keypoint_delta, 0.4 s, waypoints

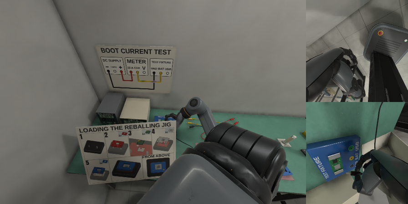R 70 574 413, -81 40 43, -8 65 -75, 0, tips 17 35 107, 25 56 108, 6 45 63, -13 42 57. L -200 721 -197, 92 39 -4, 38 -85 36, 29, tips 17 -15 108, 27 -77 109, 6 -44 75, -13 -40 67. Base. Head -43 45. Camera 1445, 0 70 71, 100 0 0

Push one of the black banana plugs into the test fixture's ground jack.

R475497494517510518509503515t502505498i500495497m500500500r500499501 L500499500501498502497506499t500500500i500500500m500500500r500501500 E501500
